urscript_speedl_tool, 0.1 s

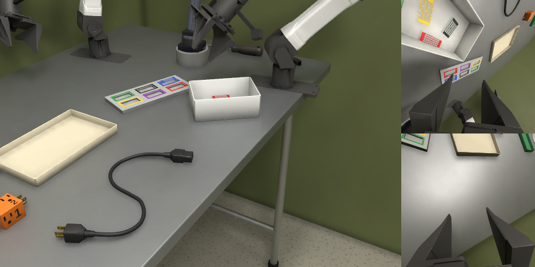R -477 415 1137, 12 78 -62, -55 -46 -69, 75. L 4 403 1051, -66 72 -20, -61 -68 -41, 62. Camera 1334, -1 52 85, 100 1 0

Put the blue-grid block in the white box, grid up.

speedl(in_tool([0.000, 0.000, 0.000, 0.00, 0.00, 0.00]), a=5) # right
rq_move(0) # right
speedl(in_tool([-0.153, 0.030, 0.160, 1.08, -0.49, -0.72]), a=5) # left
rq_move(44) # left
